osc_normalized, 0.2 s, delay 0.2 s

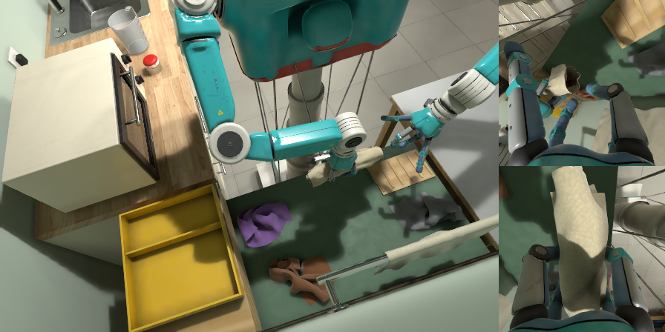R 312 -9 932, 0 0 -100, -67 74 0, 40, tips 0 -31 123, 23 0 122, 0 23 122, -22 0 123. L 320 159 1001, 2 -57 -82, -8 82 -57, 22, tips 0 18 123, 92 0 112, 0 -17 123, -90 0 114. Base. Camera 670 -264 1773, -48 0 -88, 25 96 -14

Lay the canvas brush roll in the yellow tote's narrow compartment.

[0.000, 0.000, 0.000, 0.000, 0.000, 0.000, 0.37, 0.000, 0.000, 0.000, 0.000, 0.000, 0.000, 0.000, 0.000, 0.000, 0.000, 0.000, 0.000, 0.000, 0.000, 0.000, 0.000, 0.000, 0.000, 0.65, 0.000, 0.000, 0.000, 0.000, 0.000, 0.000, 0.000, 0.000, 0.000, 0.000, 0.000, 0.000, 0.000, 0.000, 0.000]
